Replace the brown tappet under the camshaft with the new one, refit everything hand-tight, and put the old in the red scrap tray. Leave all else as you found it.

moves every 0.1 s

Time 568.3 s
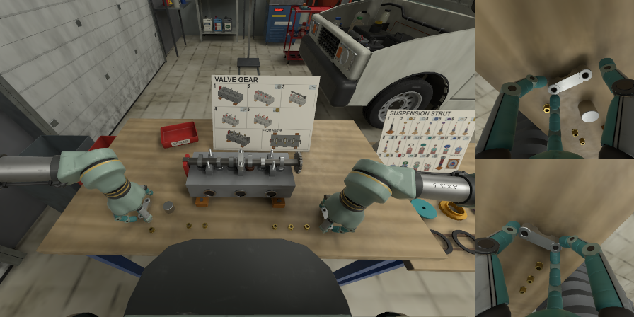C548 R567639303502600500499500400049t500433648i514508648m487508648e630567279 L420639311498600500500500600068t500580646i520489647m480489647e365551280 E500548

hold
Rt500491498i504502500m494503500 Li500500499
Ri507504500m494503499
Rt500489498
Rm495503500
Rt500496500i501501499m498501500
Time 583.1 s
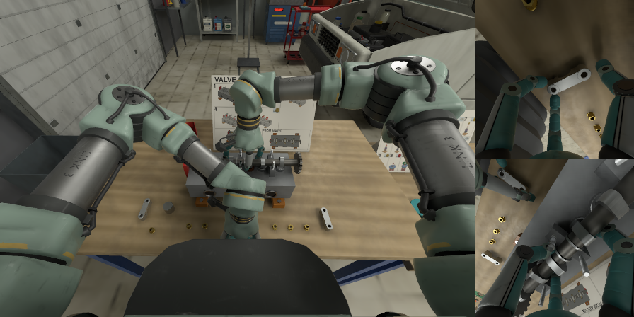C548 R503614341500599486489514598055t500498644i556534645m468521647e567541323 L498640296497600500501500600065t500576646i519489647m480489646e442555324 E500548

hold
hold
R500495499500500500500 L500490499
R500493499500501499500 L499481499
R500491499500502499500 L496469500500502500500
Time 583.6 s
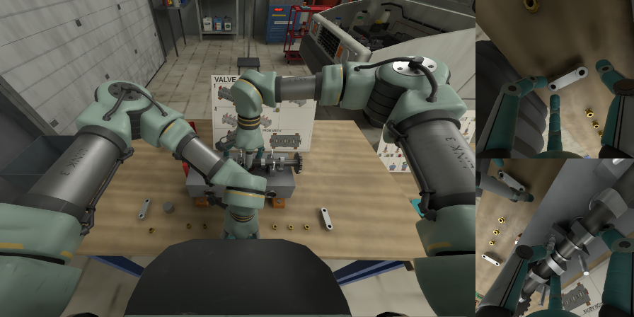C548 R503614340499599486490514599055t500497645i557533646m469521647e568541322 L498636296497600500501500600065t500576646i519489647m480489646e442553324 E500548

R500489498501503499500i497497501m501495500 L490462501500504500500
R500486497501504499500i495496501m501493499 L479460504500508500500
R500483497i493495501m501489498 L468461507500513500500
R500478499501503499500i491490501m502481496 L459465510500517500500
R499475500i490487501m504477495 L455469511499519499500
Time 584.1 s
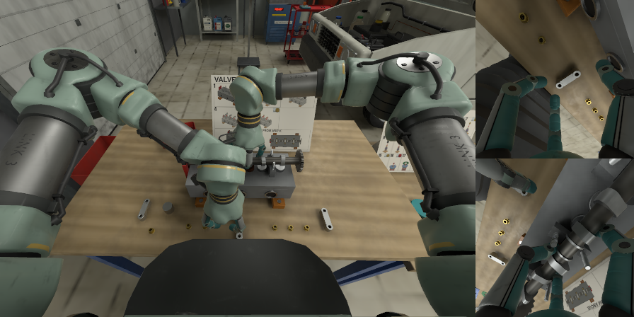C548 R504611339500599485494515599055t500499644i556535646m469525647e568539321 L487620299498600501518500598065t500576646i519489647m480489646e429538321 E500548

R499467501i489484500m506475494 L452472511499520499500
R499467500 L452473512499520499500
R499468500 L451474512500520500500e442473470
R500473498 L452474512500520500500
R500476498i500494501m501492500 L452475512500520500500
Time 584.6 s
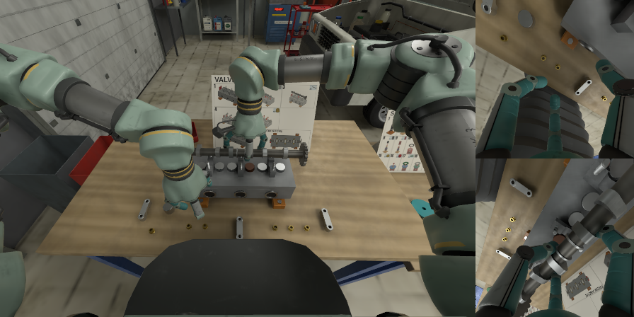C548 R504602339500599485495515599054t500498645i555535646m468522646e568533320 L466609305499600500546500589065t500576646i519489647m480489646e403527309 E500548

R500479499i500491501m501489500 L452475512500520500500
R500484499i499487501m502485499 L452475512500520500500
Ri498482501m503477497 L454475511500520500500
Ri497478500m506475495 L463478509500516500500
Ri495476499m508474493 L473482506500512500500
